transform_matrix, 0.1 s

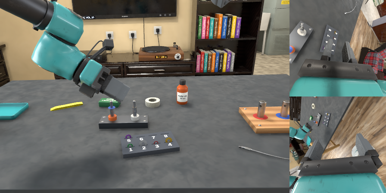R 446 -276 1145, 65 19 -74, -30 -83 -47, 94. L 762 43 943, 29 -78 -55, -67 -58 47, 30. Camera 295 -247 1155, 83 40 -38, 42 -91 -3
right matrix: 0.699 -0.297 0.650 0.446 -0.527 -0.829 0.188 -0.276 0.483 -0.475 -0.736 1.145; gripper: 0.094
left matrix: 0.684 -0.669 0.291 0.762 -0.232 -0.577 -0.783 0.043 0.692 0.468 -0.550 0.943; gripper: 0.030

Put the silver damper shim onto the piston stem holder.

left matrix: 0.606 -0.728 0.321 0.751 -0.344 -0.603 -0.720 0.024 0.717 0.326 -0.616 0.924
